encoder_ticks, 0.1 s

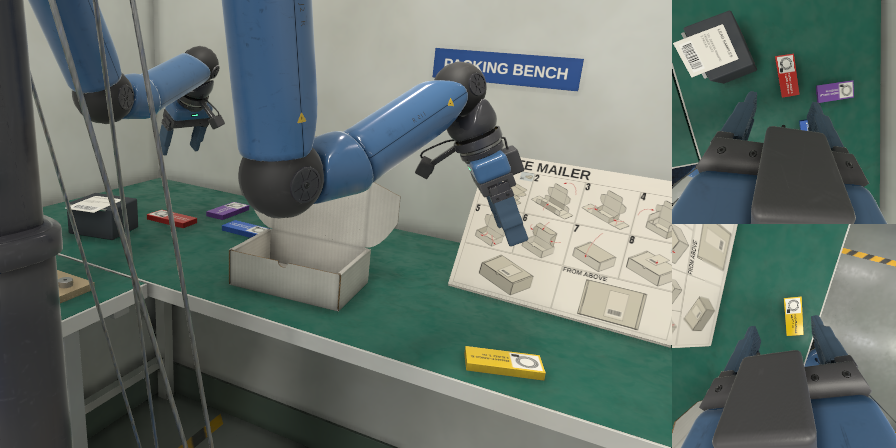R joints 16 -1 114 -18 -93 40, 458 -397 231, 23 -39 -89, -87 -50 -1, 74. L joints 15 20 84 -24 -89 60, 566 437 212, 12 45 -88, 98 -22 2, 74. Torso joints 835. Base. Camera -427 -645 502, 80 51 -31, 55 -83 6
2232,2042,3349,1842,989,2498,74,2215,2272,3006,1775,1033,2734,74,835,0,0,2048

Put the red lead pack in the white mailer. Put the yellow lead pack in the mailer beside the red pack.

2251,2059,3350,1825,959,2518,74,2240,2355,2901,1760,1017,2808,74,835,0,0,2048
